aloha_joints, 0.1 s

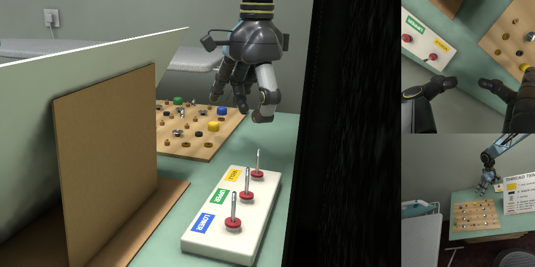R joints 11 51 33 92 -36 48 -83, 776 145 862, 1 -1 -100, -51 86 -1, 41, tips 0 -33 158, 30 122 160, 0 31 161, -30 121 160. Torso joints 496. Camera 843 -566 1077, -21 92 -34, 97 23 2
[0.188, 0.891, 0.582, 1.607, -0.629, 0.834, -1.451, 0.27, 0.000, -0.033, 0.158, 0.030, 0.122, 0.160, 0.000, 0.031, 0.161, -0.030, 0.121, 0.160, 0.496]

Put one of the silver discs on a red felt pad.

[0.069, 0.883, 0.531, 1.612, -0.574, 0.808, -1.201, 0.27, 0.000, -0.033, 0.158, 0.030, 0.124, 0.157, 0.000, 0.031, 0.161, -0.030, 0.125, 0.157, 0.497]
